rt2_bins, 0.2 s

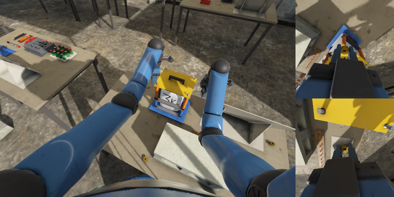R 597 -338 277, 11 -4 -99, 99 -7 12, 24. L 666 -37 322, 0 0 -100, 100 7 0, 26. Base. Head 0 54. Camera 104 -1 910, 58 0 -81, 0 -100 0

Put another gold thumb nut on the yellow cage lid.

0 154 117 148 118 137 145 255 128 128 128 128 128 128 255 128 128 128 128 128
